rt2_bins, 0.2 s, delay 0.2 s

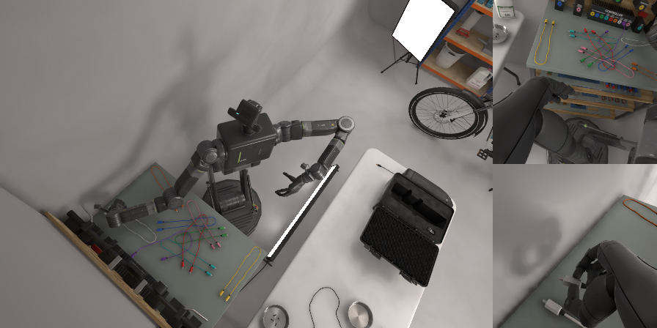R -8 -787 47, -26 -47 -84, -76 64 -12, 1, tips 18 35 106, 18 58 109, 7 44 62, -10 42 56, -22 42 51. L 235 133 258, -63 -41 -66, -71 65 27, 96, tips 15 12 123, 21 -106 124, 4 -106 125, -13 -107 122, -28 -104 102. Base. Camera 738 -481 1720, -40 28 -87, 37 92 13

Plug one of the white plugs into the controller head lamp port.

0 155 144 138 137 144 168 255 128 132 124 129 124 123 128 128 129 128 128 128 128 128 128 128 128 128 128 128 128 0 128 128 128 128 128 128 128 128 128 128 128 128 128 128 128 128 128 128
